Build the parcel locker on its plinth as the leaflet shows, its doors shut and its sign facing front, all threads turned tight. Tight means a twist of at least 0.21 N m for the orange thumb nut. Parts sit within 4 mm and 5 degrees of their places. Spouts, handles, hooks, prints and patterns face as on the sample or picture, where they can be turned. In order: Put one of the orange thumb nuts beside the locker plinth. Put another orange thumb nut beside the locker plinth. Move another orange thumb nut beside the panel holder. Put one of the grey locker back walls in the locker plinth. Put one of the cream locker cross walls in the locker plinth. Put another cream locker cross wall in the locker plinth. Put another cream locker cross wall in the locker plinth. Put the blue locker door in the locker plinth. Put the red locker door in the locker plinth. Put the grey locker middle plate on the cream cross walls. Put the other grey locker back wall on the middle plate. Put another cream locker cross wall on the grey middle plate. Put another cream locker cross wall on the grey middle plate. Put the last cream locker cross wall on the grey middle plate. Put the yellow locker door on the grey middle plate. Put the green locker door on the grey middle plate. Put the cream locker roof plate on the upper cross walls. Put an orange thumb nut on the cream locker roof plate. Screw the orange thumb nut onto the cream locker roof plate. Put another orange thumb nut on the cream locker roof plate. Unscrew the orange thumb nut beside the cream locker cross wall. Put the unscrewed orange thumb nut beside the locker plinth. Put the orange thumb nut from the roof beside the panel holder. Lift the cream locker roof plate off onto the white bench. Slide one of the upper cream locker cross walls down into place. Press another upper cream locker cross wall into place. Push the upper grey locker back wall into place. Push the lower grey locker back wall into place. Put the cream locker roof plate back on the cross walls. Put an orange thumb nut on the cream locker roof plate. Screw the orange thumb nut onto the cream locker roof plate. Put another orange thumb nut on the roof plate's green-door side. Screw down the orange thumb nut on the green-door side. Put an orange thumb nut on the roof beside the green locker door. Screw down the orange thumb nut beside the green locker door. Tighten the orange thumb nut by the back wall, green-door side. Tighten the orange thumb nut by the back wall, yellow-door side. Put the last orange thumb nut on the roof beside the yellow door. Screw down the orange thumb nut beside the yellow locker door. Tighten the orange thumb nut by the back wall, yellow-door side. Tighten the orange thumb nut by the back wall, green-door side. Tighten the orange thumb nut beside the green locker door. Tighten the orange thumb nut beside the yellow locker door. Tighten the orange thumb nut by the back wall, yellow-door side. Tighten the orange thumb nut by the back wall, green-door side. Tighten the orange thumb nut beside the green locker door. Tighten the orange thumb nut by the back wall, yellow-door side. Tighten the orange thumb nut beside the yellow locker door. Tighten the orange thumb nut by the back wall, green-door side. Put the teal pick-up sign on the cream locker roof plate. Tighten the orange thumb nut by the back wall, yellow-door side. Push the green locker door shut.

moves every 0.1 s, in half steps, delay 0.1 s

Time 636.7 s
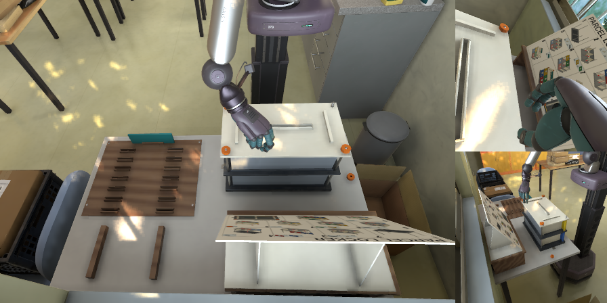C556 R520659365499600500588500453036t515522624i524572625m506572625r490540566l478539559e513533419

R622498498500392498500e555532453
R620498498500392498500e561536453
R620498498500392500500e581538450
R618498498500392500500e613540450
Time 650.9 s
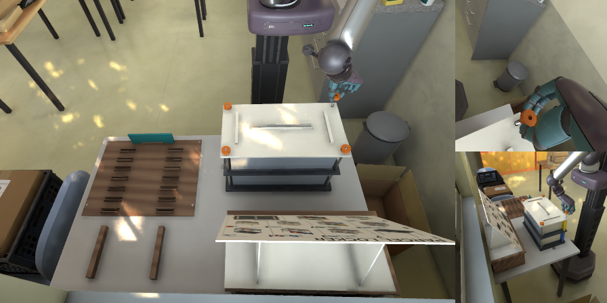C556 R583660411500600500579500562020t514529624i524563625m506564625r489543556l478542550e599542435

R498502504
R496506504
R496510504
R496512502
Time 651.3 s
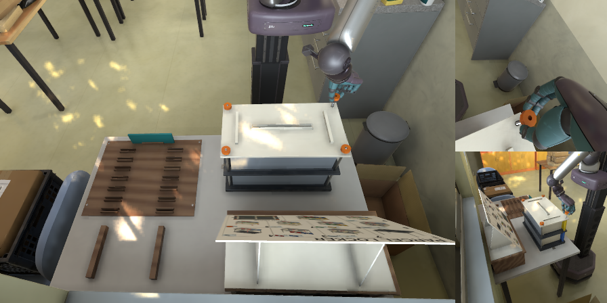C556 R583661411500600500579500562020t514528625i524563625m506564625r489543556l478542550e599543435

R498514502
R498514502
R498514502
R498512502
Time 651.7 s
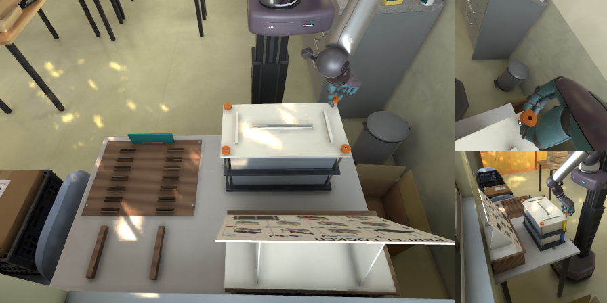C556 R583663411500600500579500562020t514528625i524563625m506564625r489543556l478542550e599544434

R498512502
R498512502
R496516502
R496514502
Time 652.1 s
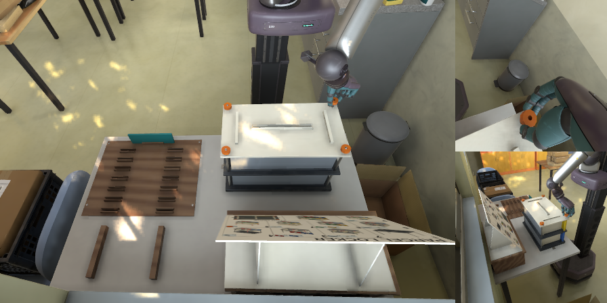C556 R583666411500600500579500562020t514529624i524563625m506564625r489543556l478542550e599547432

R496514502
Re508512500
hold
hold
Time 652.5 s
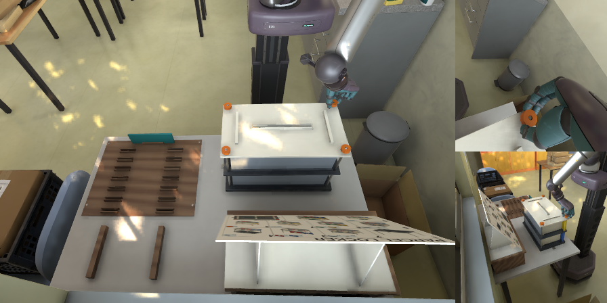C556 R583668411500600500579500562020t513529624i524564625m506564625r489543556l478542550e600548431

Rt503516495
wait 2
R498500502500506500500t503517495m499490496
R498500502500518500500
R500500500500550500500
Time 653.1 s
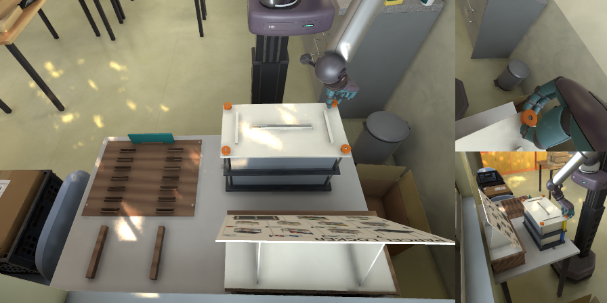C556 R583668411500600500581500559020t513529624i524564625m506564625r489543556l478542550e600548431

R500500500498588500500i498492498m500490496
R500500500498618500500e480468504
R498498502500634500500
R498498500500638500500e498468524
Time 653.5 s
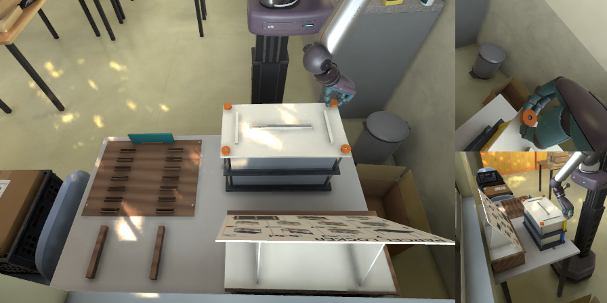C556 R583668411500600500600500505020t515529624i524564625m506563625r489543556l478542550e597544432

R498498500500640500500
R498498500498640500500e525474558
R496498502498640500500
R496498500498640500500e548480603
